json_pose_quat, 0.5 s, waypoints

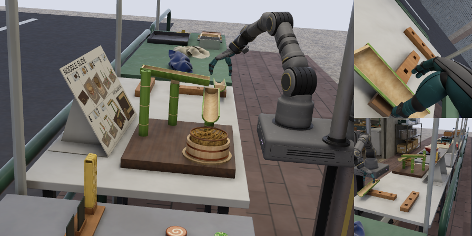R 325 -456 110, 1 0 -100, 100 0 1, 73, tips 13 -4 104, 18 82 105, 4 82 105. Base. Camera 393 1635 582, 5 -95 -32, -99 -8 6
{"arm": {"position": [0.325, -0.456, 0.110], "rotation": [0.003, 0.707, 0.707, 0.001], "gripper": 0.073, "thumb": [0.013, -0.004, 0.104], "index": [0.018, 0.082, 0.105], "middle": [0.004, 0.082, 0.105]}, "base": [0.000, 0.000, 0.000]}

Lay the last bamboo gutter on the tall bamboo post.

{"arm": {"position": [0.326, -0.456, 0.068], "rotation": [0.001, 0.707, 0.707, -0.002], "gripper": 0.072, "thumb": [0.012, -0.003, 0.104], "index": [0.017, 0.082, 0.105]}}
